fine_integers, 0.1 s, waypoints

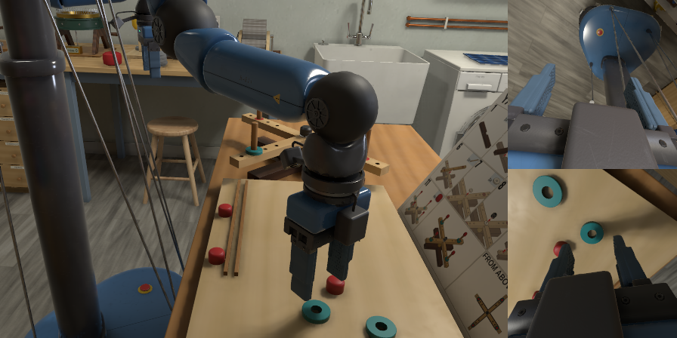R 209 -672 88, 0 0 -100, -97 -26 0, 54. L 165 205 175, 0 0 -100, 0 -100 0, 94. Base. Camera -48 -1035 438, 36 83 -42, 92 -39 3
20906,-67168,8838,-24889,19149,26,5432,16530,20531,17548,31415,0,-6,9400,0,0,0

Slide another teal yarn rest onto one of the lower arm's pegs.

21031,-67231,3802,-24897,19141,25,5432,16596,20498,17607,31418,1,-2,9400,-14,-55,-4
